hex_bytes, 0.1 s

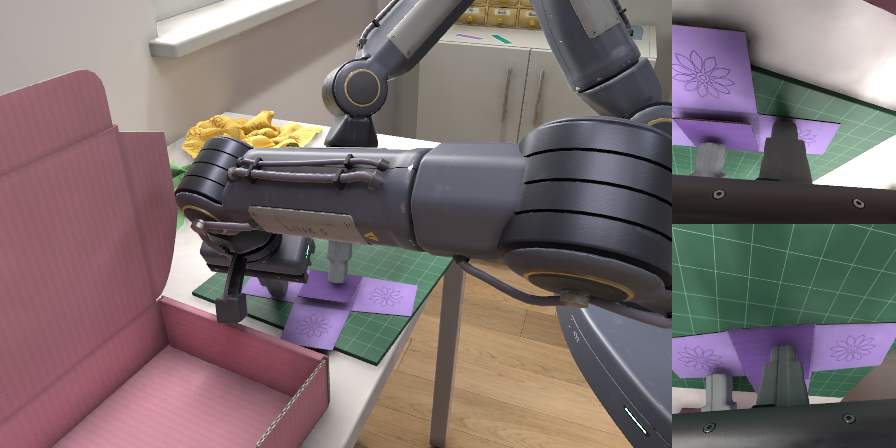R -7 431 609, -11 90 -42, 97 1 -23, 0. L -80 434 589, 11 86 49, -97 -1 23, 0. Base. Camera 1236, -1 51 86, 100 2 0

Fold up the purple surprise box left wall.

800800800800800800FFF800800800800800800FFC800800800
